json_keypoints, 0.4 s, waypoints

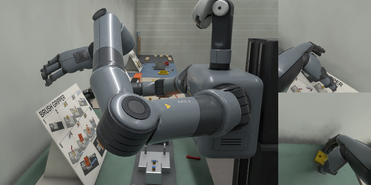R 606 -623 23, -2 0 -100, 73 -68 -2, 49, tips 17 14 123, 27 80 124, 6 79 125, -13 40 67. L 540 2 370, 49 -68 -55, -80 -60 4, 96, tips 17 13 122, 29 -106 123, 6 -107 125, -18 -107 121. Base. Camera 296 856 505, 1 -97 -23, -100 -1 0
{"right": {"points": [608.6, -623.7, 142.5, 581.1, -599.5, 23.1, 631.7, -646.6, 22.0], "thumb": [16.7, 13.8, 123.4], "index": [26.5, 79.6, 124.4], "middle": [5.6, 79.4, 124.6], "ring": [-13.1, 40.1, 66.6]}, "left": {"points": [481.7, 83.9, 436.3, 493.7, -32.7, 372.9, 586.1, 37.3, 367.7], "thumb": [16.8, 12.6, 122.0], "index": [29.1, -106.0, 123.5], "middle": [5.6, -106.9, 124.6], "ring": [-18.0, -107.0, 121.0]}, "base": [0.0, 0.0, 0.000]}

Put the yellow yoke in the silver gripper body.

{"right": {"points": [608.1, -623.3, 136.7, 580.5, -599.2, 17.3, 631.3, -646.3, 16.1], "thumb": [16.8, 13.7, 123.4], "index": [26.2, 79.2, 124.5], "ring": [-13.5, 40.0, 66.7]}, "left": {"points": [481.5, 84.0, 436.3, 493.6, -32.6, 373.0, 585.9, 37.4, 367.8]}}
